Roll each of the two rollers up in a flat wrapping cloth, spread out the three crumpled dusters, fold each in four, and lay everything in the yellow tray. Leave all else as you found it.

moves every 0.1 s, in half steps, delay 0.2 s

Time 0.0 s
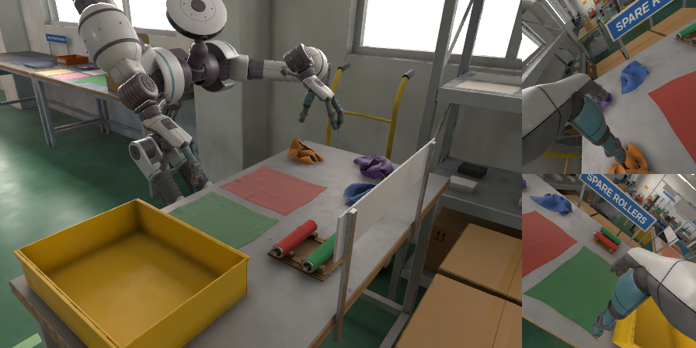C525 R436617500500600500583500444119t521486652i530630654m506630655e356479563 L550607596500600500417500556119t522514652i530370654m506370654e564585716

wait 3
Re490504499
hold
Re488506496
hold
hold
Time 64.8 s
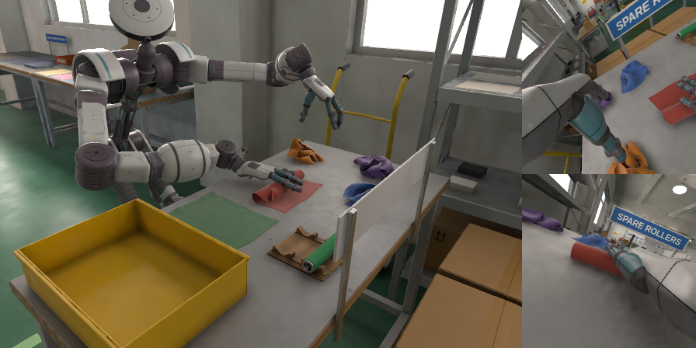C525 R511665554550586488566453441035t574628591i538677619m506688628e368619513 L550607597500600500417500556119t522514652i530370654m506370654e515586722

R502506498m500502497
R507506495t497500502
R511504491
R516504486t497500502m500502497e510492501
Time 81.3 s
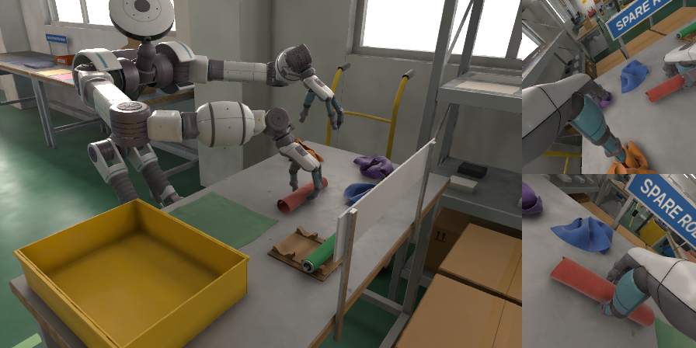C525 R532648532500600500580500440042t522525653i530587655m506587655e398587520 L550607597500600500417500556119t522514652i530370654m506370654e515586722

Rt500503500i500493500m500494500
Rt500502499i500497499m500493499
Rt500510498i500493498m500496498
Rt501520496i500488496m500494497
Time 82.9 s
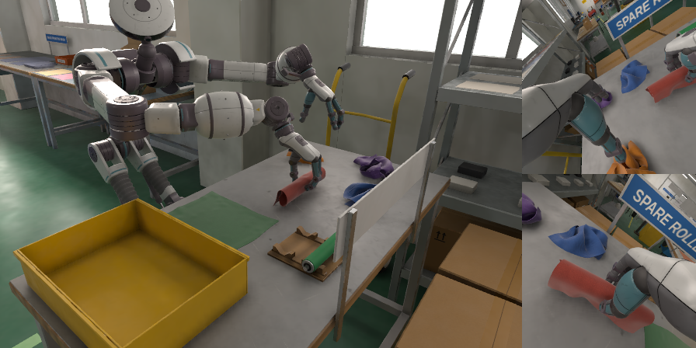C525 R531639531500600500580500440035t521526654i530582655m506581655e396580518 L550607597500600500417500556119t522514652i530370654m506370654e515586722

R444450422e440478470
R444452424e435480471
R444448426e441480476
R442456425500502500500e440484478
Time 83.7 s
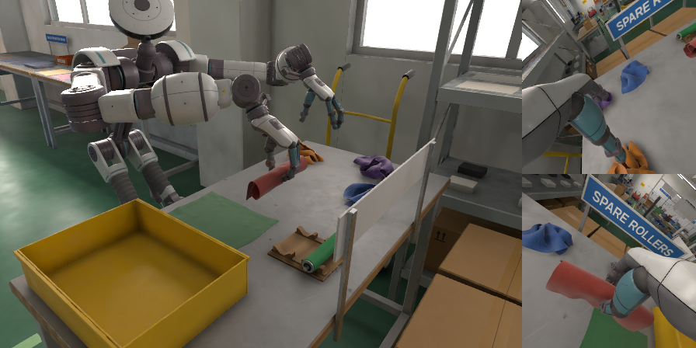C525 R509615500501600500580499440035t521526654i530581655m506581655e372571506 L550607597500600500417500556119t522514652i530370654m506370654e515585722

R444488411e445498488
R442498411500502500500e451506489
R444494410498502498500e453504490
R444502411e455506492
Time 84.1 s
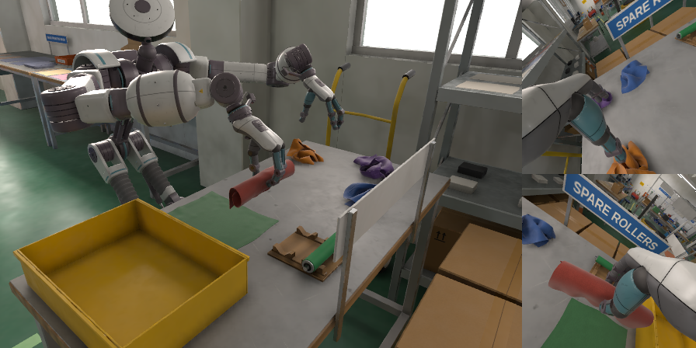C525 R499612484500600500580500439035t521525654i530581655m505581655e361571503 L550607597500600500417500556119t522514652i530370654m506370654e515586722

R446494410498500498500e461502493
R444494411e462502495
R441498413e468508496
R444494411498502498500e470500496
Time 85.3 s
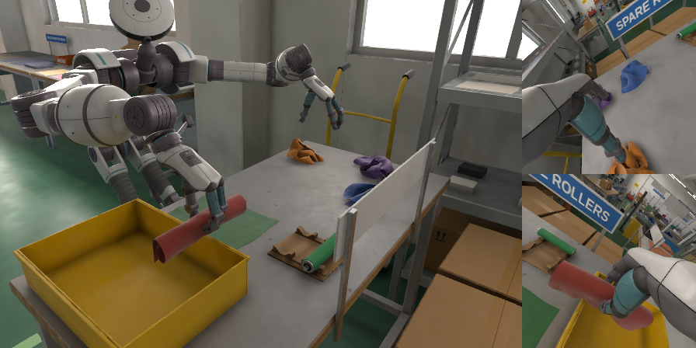C525 R463611424503600498579497439035t521525654i530581655m505581655e344573500 L550607597500600500417500556119t522514652i530370654m506370654e515586722

R447502414496500499500
R457516432496500499500e526498502
R470534453
R487536476
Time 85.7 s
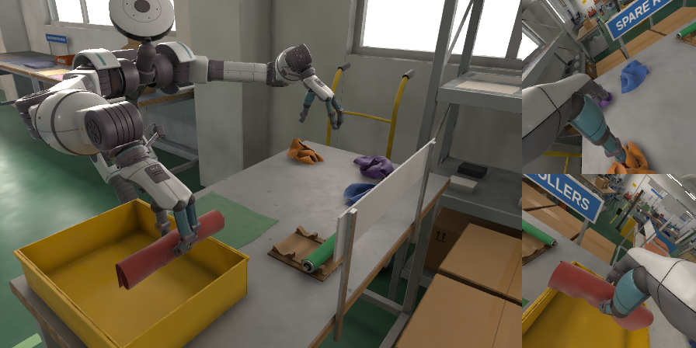C525 R452612405504600498578496438035t521525654i530581655m505581655e348574500 L550607597500600500417500556119t522514652i530370654m506370654e515586722

R497532494
R500516500
hold
hold
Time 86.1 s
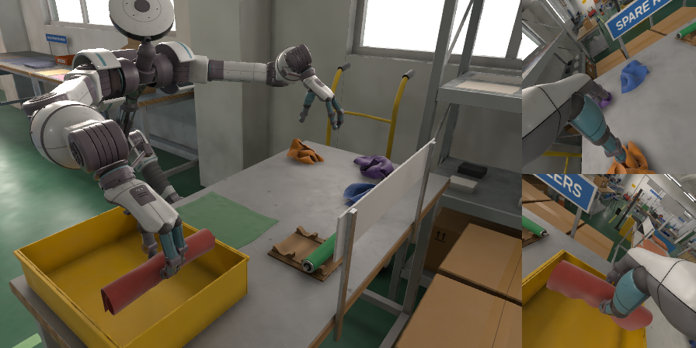C525 R448618399504600497578495438035t521525654i530581655m505581655e351576501 L550607597500600500417500556119t522514652i530370654m506370654e515586722

hold
hold
hold
hold
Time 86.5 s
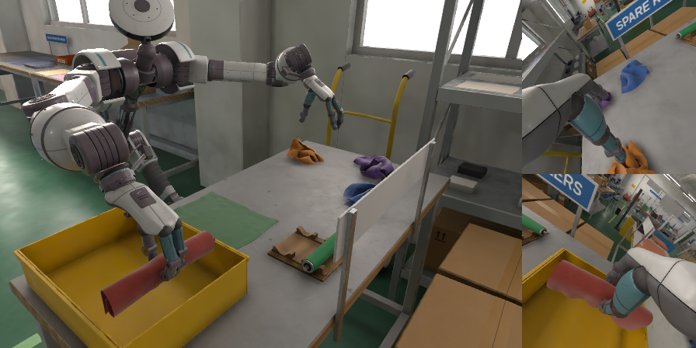C525 R448620399504600497578495438035t521525654i530581655m505581655e350576501 L550607597500600500417500556119t522514652i530370654m506370654e515586722

hold
R502504500498500498500
R502512500497500495500
R502522498495500493500
R504526499493500491500
R504530499493500491500
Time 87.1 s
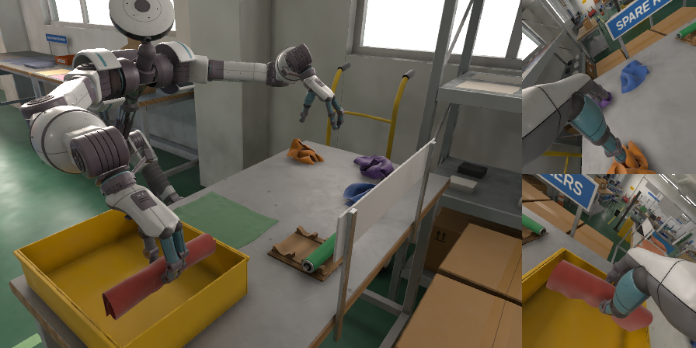C525 R448621399505600495578493438035t521525654i530581655m505581655e349578500 L550607597500600500417500556119t522514652i530370654m506370654e515586722

R504534499493500489500
R506534499491500489500
R504536499491500489500
R505534497493500491500i499482494
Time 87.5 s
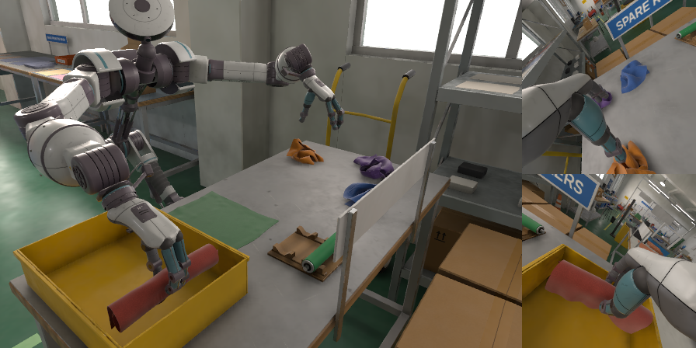C525 R450628398512599491577485439035t521525654i530581655m505581655e344583500 L550607597500600500417500556119t522514652i530370654m506370654e515586722

R504536499495500493500e490518501
R504534499497500495500e496516501
R500534500e496512501
R495532503
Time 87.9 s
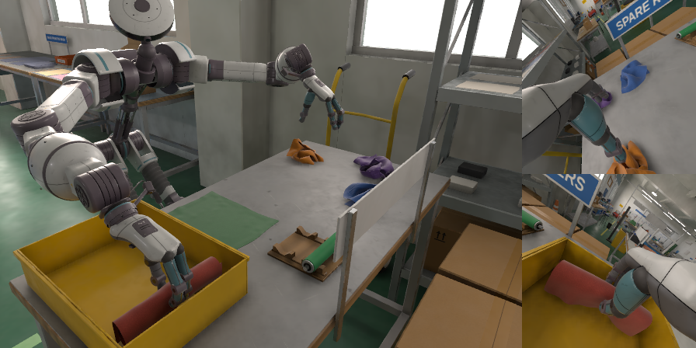C525 R451637397518597486576477440035t521525654i530581655m505581655e340588500 L550607597500600500417500556119t522514652i530370654m506370654e515586722

R491530509
R486524510
R484518512
R488512511
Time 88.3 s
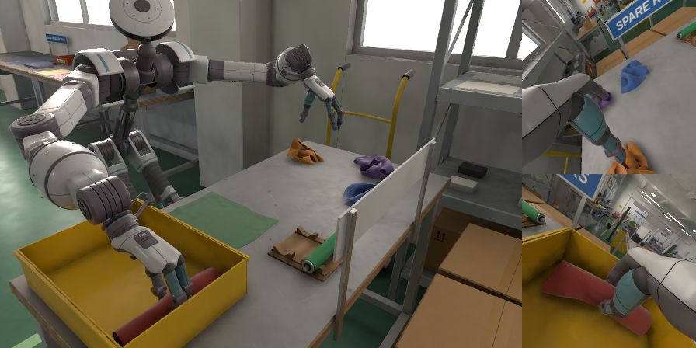C525 R450644398519597485576476440035t521525654i530581655m505581655e339591500 L550607597500600500417500556119t522514652i530370654m506370654e515586722

R493508507
hold
hold
hold
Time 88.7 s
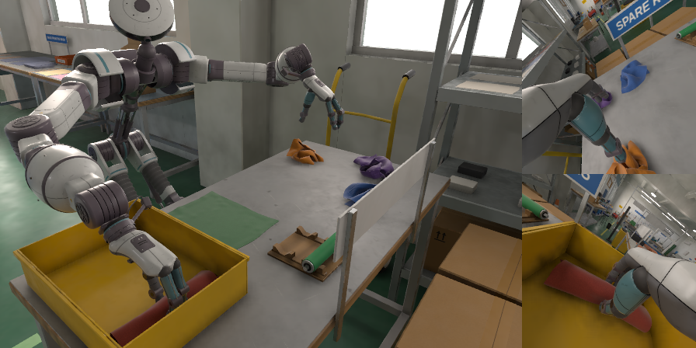C525 R448646400519597485576476440035t521525654i530581655m505581655e334592500 L550607597500600500417500556119t522514652i530370654m506370654e515586722

R498500502
R498502502
R498504502
R498504502
hold
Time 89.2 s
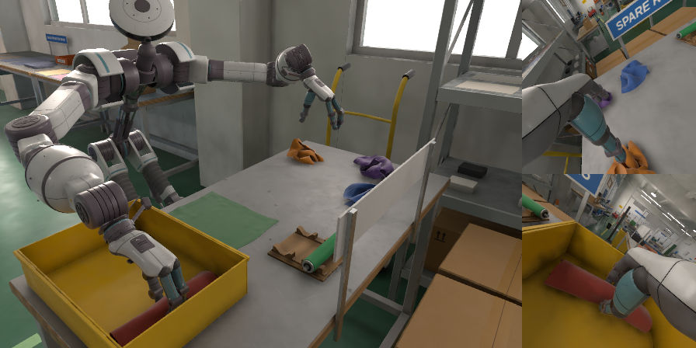C525 R448647400519597485576476440035t521525654i530581655m505581655e334593500 L550607597500600500417500556119t522514652i530370654m506370654e515586722

hold
hold
hold
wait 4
R500504500t503528493i500484495m501492497
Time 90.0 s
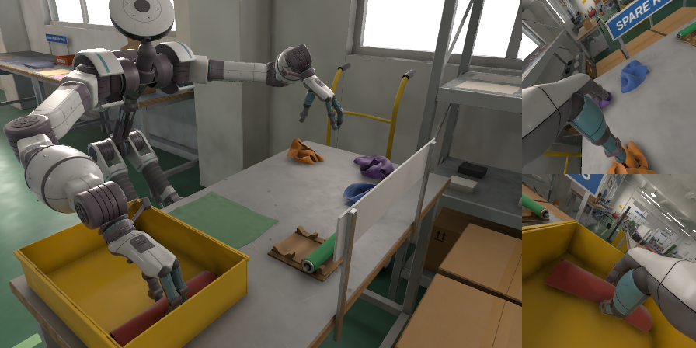C525 R448647400519597485576476440035t521525654i530581655m505581655e334593500 L550607597500600500417500556119t522514652i530370654m506370654e515586722

Rt502517497i500495498m501500499
Rt501501499i500509500m500512500
Rt500492500i500516500m500516500
Rt500489500i500515500m500515500
Rt500490500m500507500
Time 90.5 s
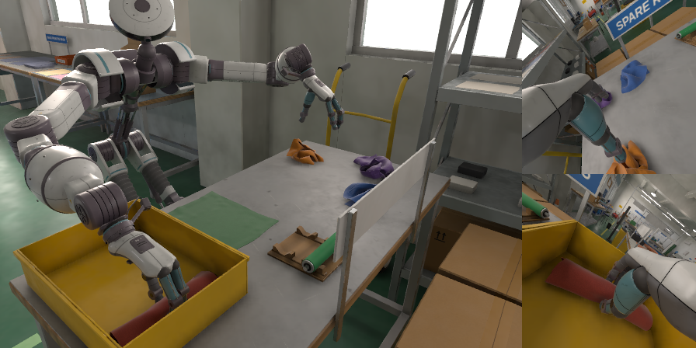C525 R447647400519597485576476440040t521527653i530587655m506588655e334593500 L550607597500600500417500556119t522514652i530370654m506370654e515586722

Rt500492500i500502500
Rt500494500
Rt500495500
Rt500495500
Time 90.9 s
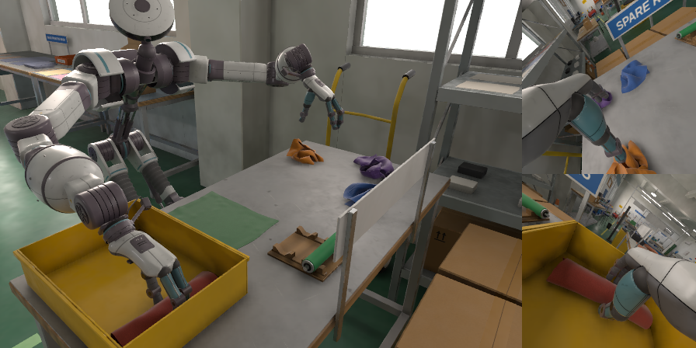C525 R448647400519597485576476440060t521518653i530599655m506599655e334593500 L550607597500600500417500556119t522514652i530370654m506370654e515586722

hold
R500502500
Rt500497500
R498500500
hold
Rt500499500
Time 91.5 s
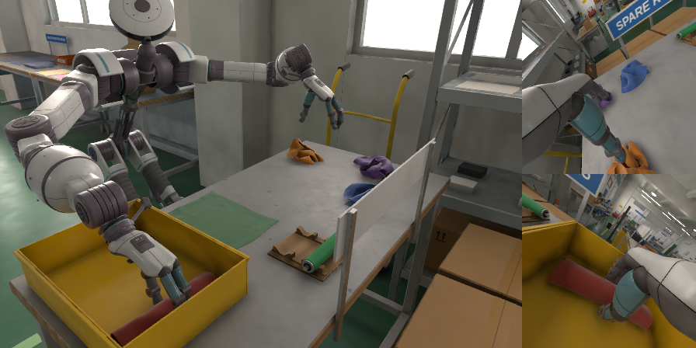C525 R448647400519597485576476440062t521516653i530599655m506599655e334593500 L550607597500600500417500556119t522514652i530370654m506370654e515586722

R502500500
Rt500501501
hold
R500500500t501502500
hold
